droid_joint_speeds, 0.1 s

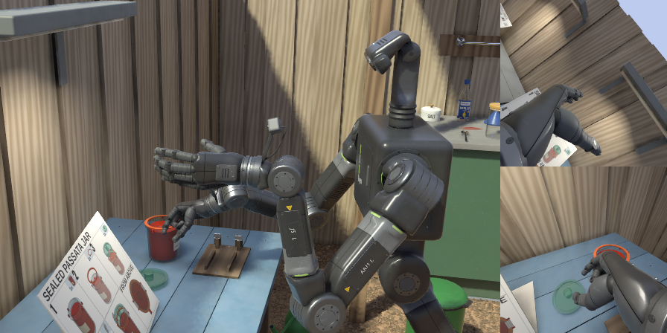R joints 27 16 -30 102 -9 -73 96, 584 -139 978, 55 41 -73, 65 -76 5, 24, tips 15 20 125, 15 74 126, 6 43 75, -10 40 66, -21 39 60. L joints 37 17 12 131 30 -75 94, 499 252 1349, 69 -72 10, -73 -69 2, 96, tips 15 12 123, 21 -106 124, 4 -106 125, -13 -107 122, -28 -104 102. Torso joints 380. Base. Camera 368 1409 1692, 0 -95 -31, -100 0 2

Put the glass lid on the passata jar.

[0.07, -0.15, -0.54, -0.51, -0.77, -0.23, 1.41, 0.75, 0.000, 0.000, 0.000, 0.000, 0.000, 0.000, 0.000, 0.000, 0.000, 0.000, 0.000, 0.000, 0.000, 0.000, 0.000, 0.01, 0.00, 0.00, 0.00, 0.00, -0.01, 0.00, 0.00, 0.000, 0.000, 0.000, 0.000, 0.000, 0.000, 0.000, 0.000, 0.000, 0.000, 0.000, 0.000, 0.000, 0.000, 0.000, -0.003, 0.000, 0.000, 0.00]
